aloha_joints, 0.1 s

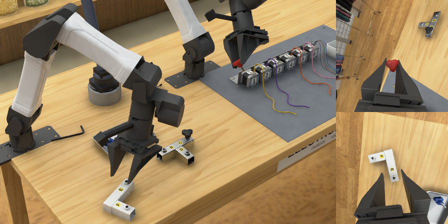R joints 35 20 98 66 108 -76, 379 -188 67, 11 -30 -95, -93 -37 1, 46. L joints -9 -40 136 37 61 94, 326 221 207, 71 -37 -59, -68 -17 -71, 28. Camera 1216 -700 986, -63 49 -60, 60 80 2
[-0.163, -0.702, 2.372, 0.645, 1.065, 1.636, 0.37, 0.618, 0.355, 1.718, 1.155, 1.889, -1.320, 0.61]

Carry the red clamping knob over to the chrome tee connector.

[-0.163, -0.702, 2.372, 0.645, 1.065, 1.636, 0.31, 0.616, 0.333, 1.667, 1.173, 1.702, -1.259, 0.61]
